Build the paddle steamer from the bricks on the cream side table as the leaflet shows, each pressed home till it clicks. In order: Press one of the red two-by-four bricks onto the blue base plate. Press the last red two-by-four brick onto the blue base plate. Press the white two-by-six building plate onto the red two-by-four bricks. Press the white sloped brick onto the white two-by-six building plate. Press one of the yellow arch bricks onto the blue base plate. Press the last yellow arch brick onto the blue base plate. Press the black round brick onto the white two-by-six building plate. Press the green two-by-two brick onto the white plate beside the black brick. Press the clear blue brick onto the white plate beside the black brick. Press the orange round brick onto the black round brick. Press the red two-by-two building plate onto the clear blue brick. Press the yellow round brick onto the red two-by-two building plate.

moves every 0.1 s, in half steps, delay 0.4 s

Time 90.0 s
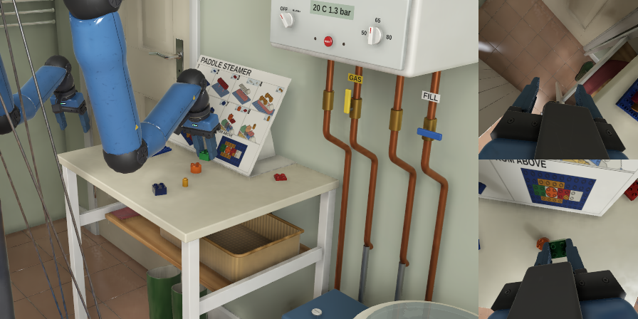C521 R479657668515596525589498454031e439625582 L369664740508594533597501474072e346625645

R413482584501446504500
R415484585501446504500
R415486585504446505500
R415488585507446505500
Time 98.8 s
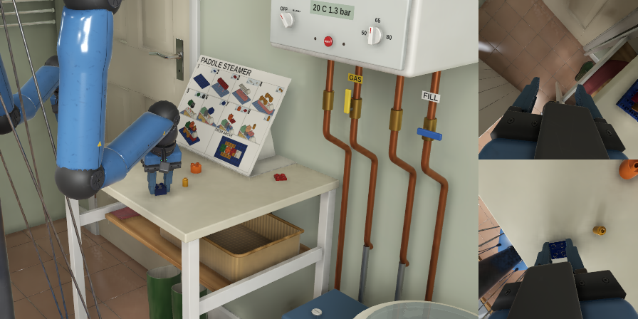C521 R451670633489596527593500537031e422625546 L369664740508594533597501474072e346625645

R482472589500486500500
R479482607500484500500
R477486614500482500500
R475486615500482500500
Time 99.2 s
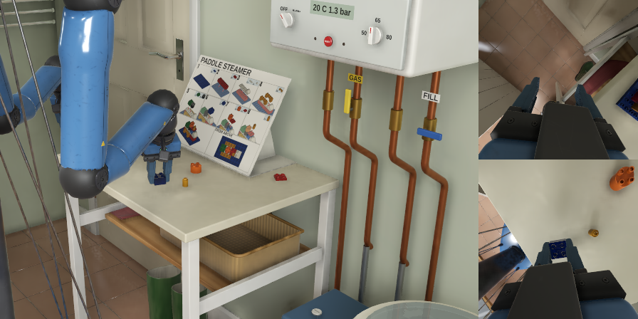C521 R450663636489596527592500539031e424626550 L369664740508594533597501474072e346625645

R474484614501482502500
R474482614503482500500
R473482612502482499500
R473482612500482500500
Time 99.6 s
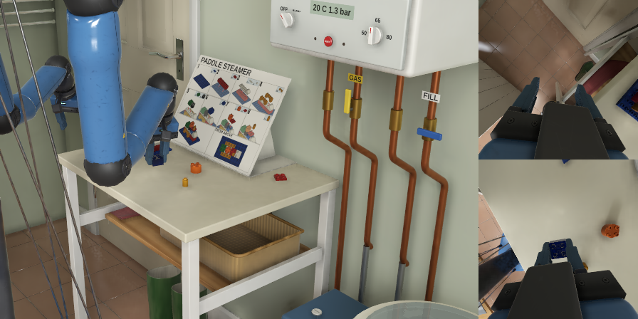C521 R445658659486596525587500549031e433627571 L369664740508594533597501474072e346625645

R473482612500482500500
R470484609502482499500
R473490597502484499500
R477498583501486502500
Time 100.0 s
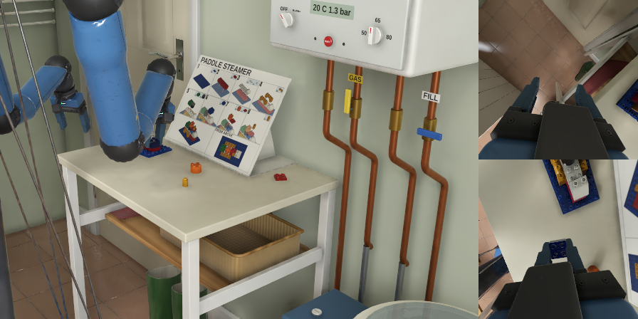C521 R439654684483596523579500561031e436621596 L369664740508594533597501474072e346625645

R486512558501490502500
R492522535503494500500
R499518514
hold
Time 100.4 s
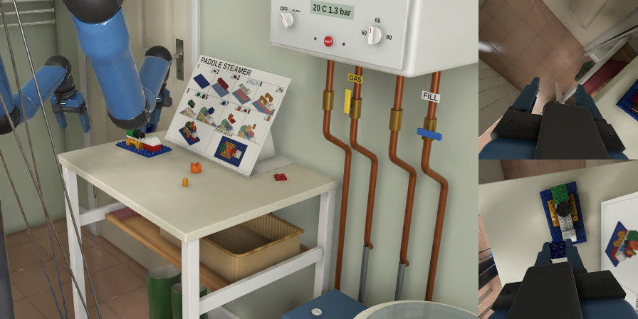C521 R432651708481596519570500571031e436609618 L369664740508594533597501474072e346625645

R502502499
hold
hold
R502506499499500498500
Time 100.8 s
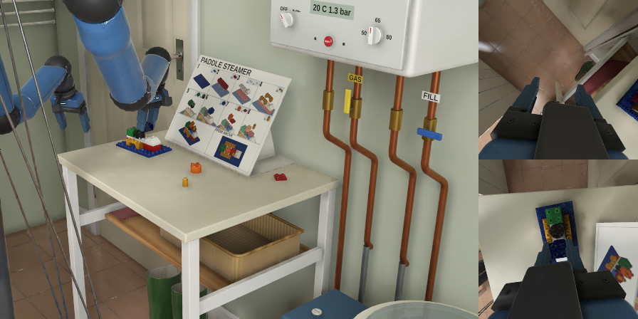C521 R430655717479596519566500575031e436602626 L369664740508594533597501474072e346625645

R502512499
R500514500
R500512500
R498508501
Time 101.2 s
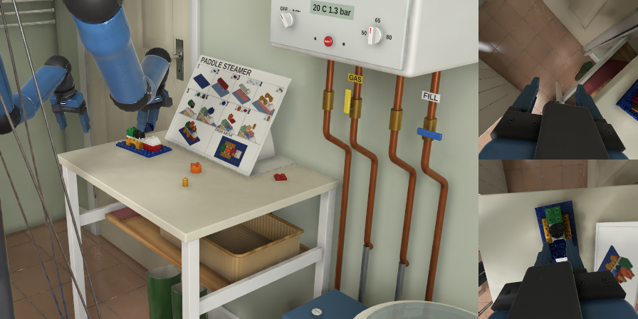C521 R430655717479596519566500575031e436602626 L369664740508594533597501474072e346625645

R498506501
R498506501
R500508500
R500508500
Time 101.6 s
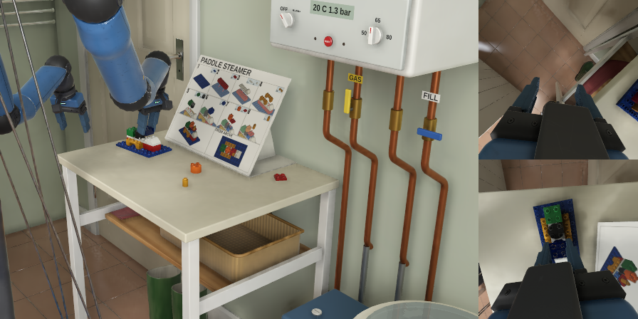C521 R430658717479596519566500575031e436602626 L369664740508594533597501474072e346625645

R502508499
hold
hold
hold
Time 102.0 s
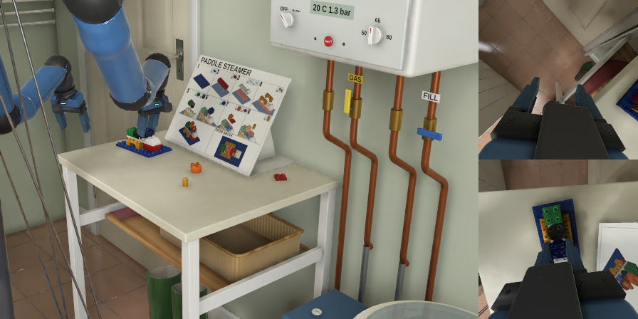C521 R430660717479596519566500575031e436601627 L369664740508594533597501474072e346625645

R499502498
R500504497
R500510497
R500516497
R499524493497500500500
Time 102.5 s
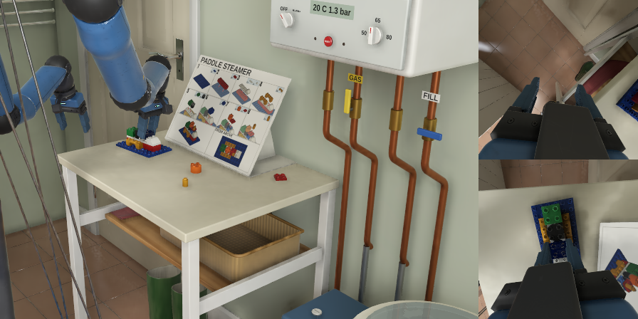C521 R430661717479596519566500575031e436601627 L369664740508594533597501474072e346625645

R498534491
R499530493
hold
hold
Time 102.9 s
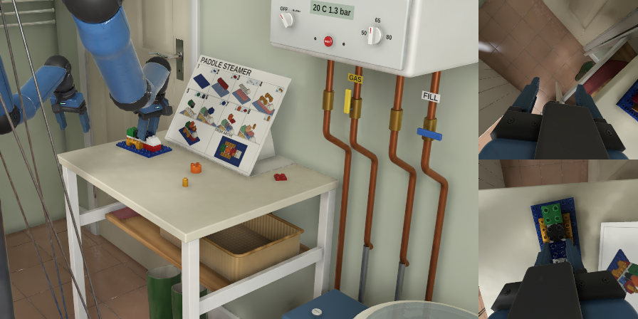C521 R430662717479596519566499575031e436602626 L369664740508594533597501474072e346625645

R499516496497500500500
R499504498499500498510
R500500500
hold
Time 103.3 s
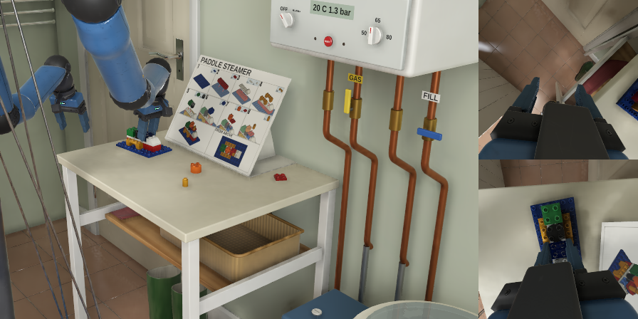C521 R430662717479596519566499575031e436601627 L369664740508594533597501474072e346625645

R499500498500500500500
R499494498
R502478496
R506462492500502500513
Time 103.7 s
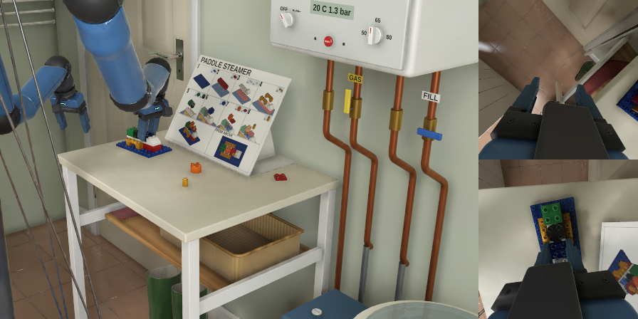C521 R430662717479596519566499575033e436602626 L369664740508594533597501474072e346625645

R518462480500506500500
R531470465500508500500
R545480445501512502500
R558488429501518502500
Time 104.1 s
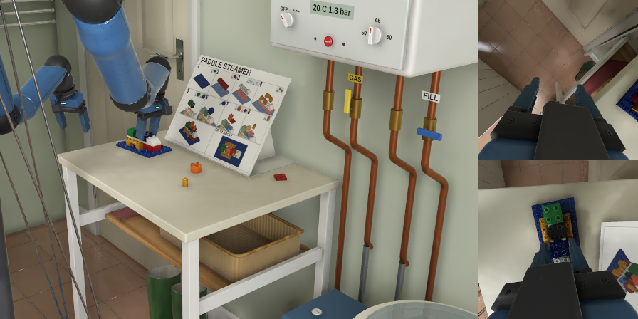C521 R430660717479596519566499575041e436602626 L369664740508594533597501474072e346625645

R566494420501522502500
R573496415501522502500
R574498414501522502500
R575500415501522502500
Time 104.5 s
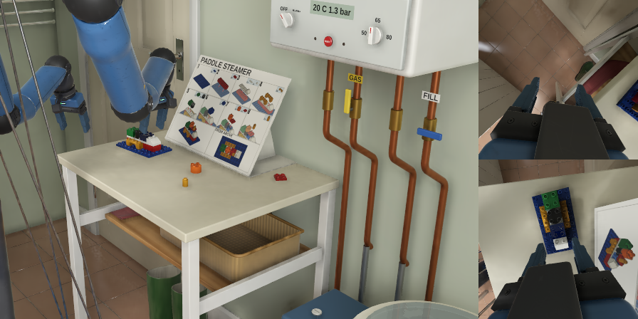C521 R437653709480596521571499570054e438608618 L369664740508594533597501474072e346625645

R575504415503522503500
R572506418503522503500
R566510426501520502500
R556516439501516502500
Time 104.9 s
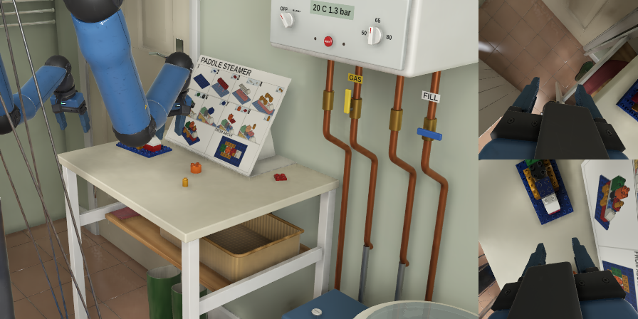C521 R453652691483595526582499557054e441618602 L369664740508594533597501474072e346625645

R535528464501512502500
R517536486500508500500
R507524496
hold
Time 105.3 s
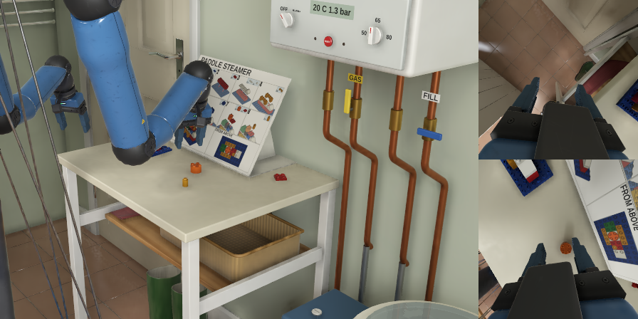C521 R467653675485594530589500545054e443623588 L369664740508594533597501474072e346625645

hold
hold
R497514505
R496530511
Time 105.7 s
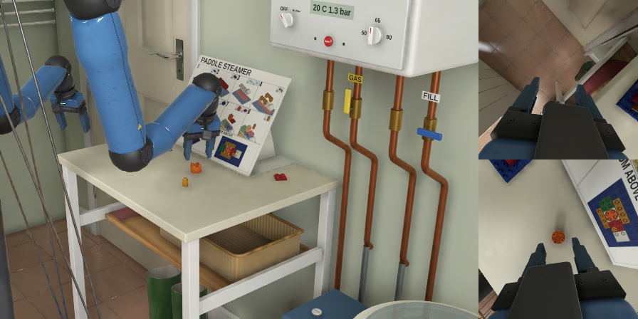C521 R474659668487594532593500537054e442624583 L369664740508594533597501474072e346625645

R494538512
R494538512
R496532511
R498522507
